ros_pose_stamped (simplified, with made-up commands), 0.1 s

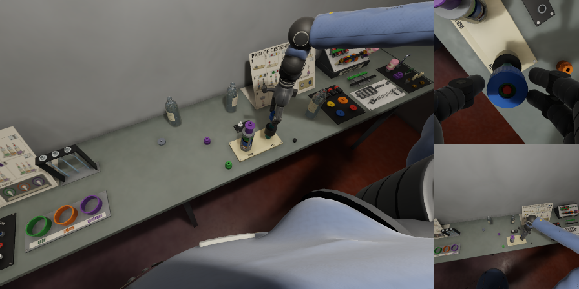R 600 -489 189, 0 0 -100, 84 -54 0, 52, tips 0 -38 177, 15 36 178, -15 37 178. Base. Head -21 57. Camera 122 -35 889, 51 -19 -84, -36 -93 0
pose: {position: {x: 0.6005, y: -0.4889, z: 0.1889}, orientation: {x: 0.878, y: 0.479, z: -0.001, w: 0.000}}
gripper: {position: 0.0522}
thumb: {thumb_x: 0.0000, thumb_y: -0.0384, thumb_z: 0.1767}
index: {index_x: 0.0152, index_y: 0.0360, index_z: 0.1780}
middle: {middle_x: -0.0152, middle_y: 0.0366, middle_z: 0.1783}
base: {forward: 0.0000, left: 0.0000, turn_left: 0.000}
head: {pan: -0.363, tilt: 0.990}

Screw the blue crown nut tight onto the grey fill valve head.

pose: {position: {x: 0.5999, y: -0.4892, z: 0.1892}, orientation: {x: 0.812, y: 0.584, z: 0.001, w: 0.002}}
gripper: {position: 0.0523}
index: {index_x: 0.0152, index_y: 0.0361, index_z: 0.1780}
middle: {middle_x: -0.0152, middle_y: 0.0368, middle_z: 0.1782}
head: {pan: -0.360, tilt: 0.989}
